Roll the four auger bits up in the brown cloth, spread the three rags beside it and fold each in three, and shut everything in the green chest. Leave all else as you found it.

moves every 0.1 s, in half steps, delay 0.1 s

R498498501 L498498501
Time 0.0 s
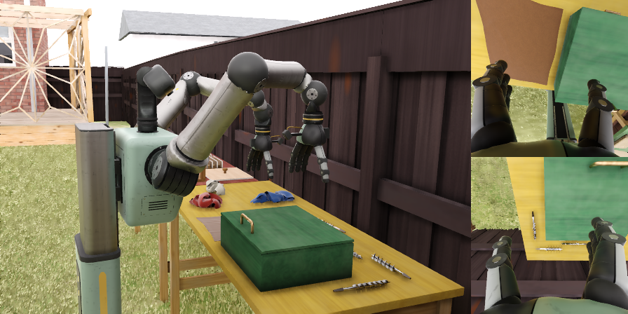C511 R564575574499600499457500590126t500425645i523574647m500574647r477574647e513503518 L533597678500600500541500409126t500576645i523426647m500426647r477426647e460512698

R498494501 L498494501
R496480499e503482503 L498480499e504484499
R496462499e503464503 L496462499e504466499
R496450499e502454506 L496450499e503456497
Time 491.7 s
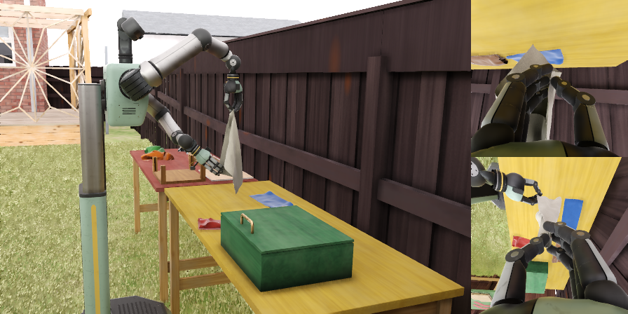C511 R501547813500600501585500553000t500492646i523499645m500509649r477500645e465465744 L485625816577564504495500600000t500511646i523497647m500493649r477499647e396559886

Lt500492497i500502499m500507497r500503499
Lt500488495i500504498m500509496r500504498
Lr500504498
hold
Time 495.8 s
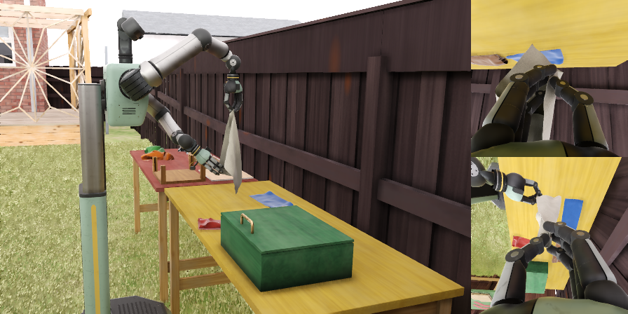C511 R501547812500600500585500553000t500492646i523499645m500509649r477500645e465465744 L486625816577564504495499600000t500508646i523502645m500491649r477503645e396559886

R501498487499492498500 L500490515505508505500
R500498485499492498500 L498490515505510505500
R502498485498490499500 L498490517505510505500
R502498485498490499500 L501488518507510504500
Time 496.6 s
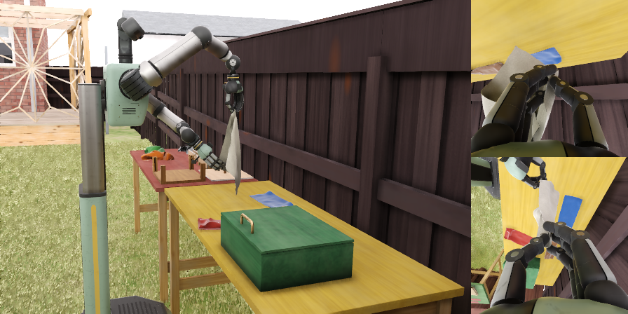C511 R503547807504600499576498565000t500492646i523499645m500509649r477500645e465463740 L486620825572569499511490599000t500508646i523502645m500491649r477504645e391552893

R503498481499486496500 L502480524510512506500
R503498481499486496500 L502478522510514506500
R503500479497486497500 L502476522510514508500
R503498479497486497500 L504474522510514508500
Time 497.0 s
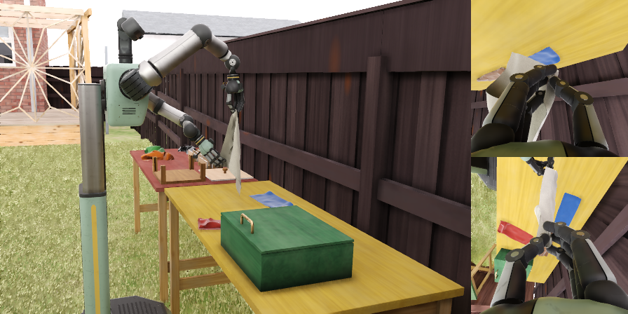C511 R504547804507600498568497573000t500492646i523499645m500509649r477500645e466461737 L486616830569572497521483596000t500508646i523502645m500491649r477504645e390547895

R505498478499486496500e496490491 L503474520510514508500
R505498478499486496500 L504472522510514508500
R503500479499486496500 L503470520510516508500
R505502478499486496500 L505470519510516508500
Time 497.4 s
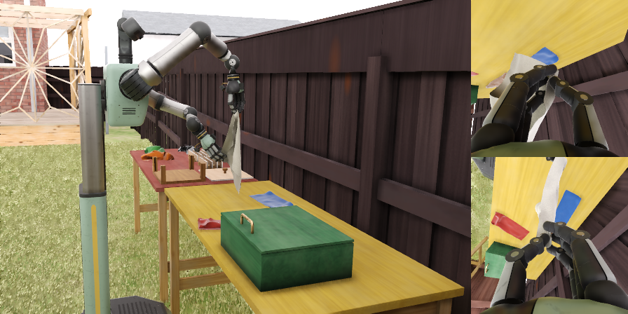C511 R505547800510599498560496580000t500492646i523499645m500509649r477500645e465459733 L487610835565576495533477592000t500508646i523502645m500491649r477504645e391541897

R507506478499484496500 L507474519510516508500e516468504
R504512476497484497500 L507478519510516508500
R506516476497484497500 L506482517512516507500
R507520478499484496500 L506482515512516507500
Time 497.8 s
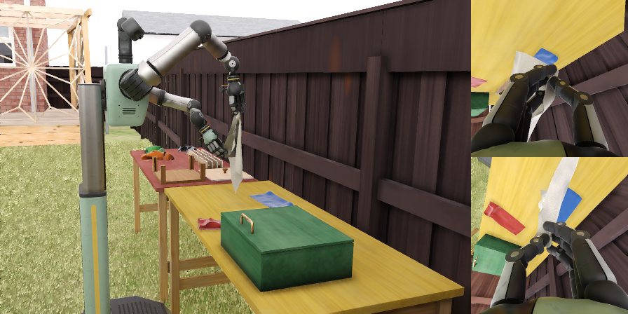C511 R507549795513599497550496586000t500492646i523499645m500509649r477500645e466458730 L489606840560580494545472585000t500508646i523502645m500491649r477504645e393535898

R505524478498484494500 L507484513510516508500
R504526476498484494500 L507486513510516508500
R504530476499484496500 L507490513512516507500
R504532476497484497500 L508492514512516507500
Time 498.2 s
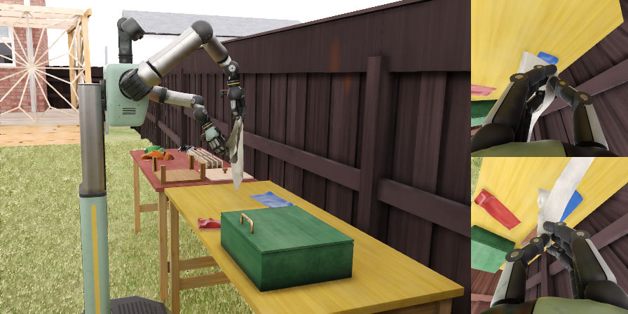C511 R508556791517599498537495593000t500492646i523499645m500509649r477500645e468460725 L491603844554584494558468575000t500508646i523502645m500491649r477504645e396532898

R506534476497484497500 L507494511510516508500
R507536478499484496500 L509494510512516507500
R504538476498484494500e524526481 L508494508512516507500
R504536474498484494500 L508494508510516508500
